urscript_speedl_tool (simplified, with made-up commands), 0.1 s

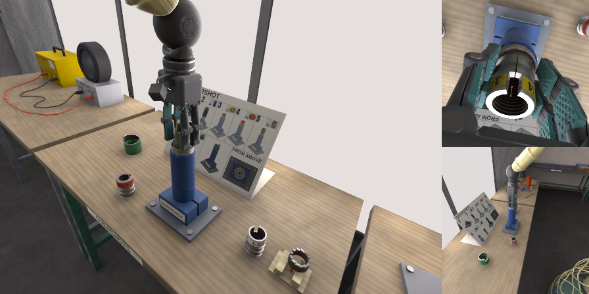R -73 265 460, 1 100 0, -74 0 68, 46. Camera 520, 4 53 85, 100 -7 0

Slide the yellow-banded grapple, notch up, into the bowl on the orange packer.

speedl(in_tool([-0.023, 0.001, -0.009, 0.00, 0.00, 0.00]), a=5)
rq_move(123)
